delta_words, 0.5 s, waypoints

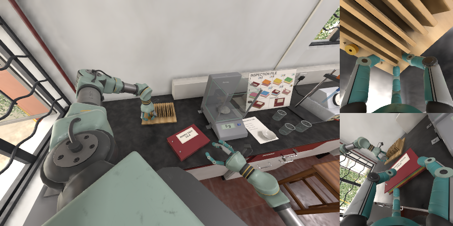R 237 549 299, -57 15 81, 24 97 -1, 69, tips 0 -8 147, 53 28 147, -51 30 147. L -155 629 573, -1 100 0, 95 1 -30, 30, tips 0 23 145, 20 -12 145, -20 -12 145. Base. Head 43 45. Camera 1528, 0 71 70, 100 0 0

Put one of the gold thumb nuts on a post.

R right 0 open 1t500500500i500500500m500500500 L right 1 down 1 near 18 ccw 1 open 6t500503501i502499502m499499501 B500500500
